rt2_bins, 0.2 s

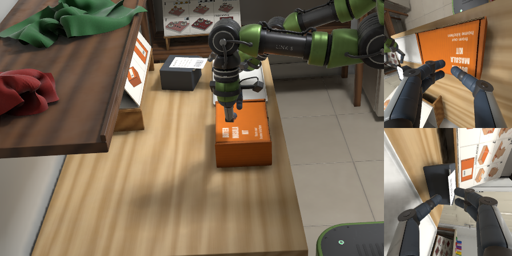R 550 -338 78, 95 -23 -21, 21 -4 98, 24, tips 0 -21 145, 12 20 147, -12 20 147. L 503 96 148, -11 -52 -85, 18 83 -53, 10, tips 0 14 145, 12 -14 147, -12 -13 146. Base. Camera 525 1422 912, 6 -85 -52, -100 -2 -8

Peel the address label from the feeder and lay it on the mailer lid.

0 141 126 127 128 128 128 207 128 128 128 128 128 128 128 128 128 128 129 128 128 128 128 234 128 128 128 128 128 128 128 128 128 128 128 128
